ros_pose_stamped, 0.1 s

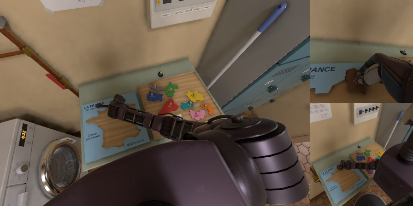R 498 100 912, 25 39 -89, 84 -54 0, 1, tips 13 30 105, 13 49 105, 5 38 53, -9 36 47, -18 35 43. Camera 110 -22 1545, 43 -15 -89, -34 -94 0
pose: {position: {x: 0.4978, y: 0.1002, z: 0.9118}, orientation: {x: -0.852, y: -0.467, z: -0.207, w: 0.113}}
gripper: {position: 0.0013}
thumb: {thumb_x: 0.0132, thumb_y: 0.0297, thumb_z: 0.1046}
index: {index_x: 0.0134, index_y: 0.0493, index_z: 0.1054}
middle: {middle_x: 0.0054, middle_y: 0.0379, middle_z: 0.0530}
ring: {ring_x: -0.0087, ring_y: 0.0359, ring_z: 0.0473}
little: {little_x: -0.0182, little_y: 0.0349, little_z: 0.0431}

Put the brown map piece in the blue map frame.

pose: {position: {x: 0.4989, y: 0.1002, z: 0.9107}, orientation: {x: -0.852, y: -0.467, z: -0.208, w: 0.113}}
gripper: {position: 0.0006}
thumb: {thumb_x: 0.0132, thumb_y: 0.0390, thumb_z: 0.1016}
index: {index_x: 0.0151, index_y: 0.0392, index_z: 0.1018}
middle: {middle_x: 0.0053, middle_y: 0.0379, middle_z: 0.0529}
ring: {ring_x: -0.0090, ring_y: 0.0354, ring_z: 0.0468}
little: {little_x: -0.0179, little_y: 0.0349, little_z: 0.0432}
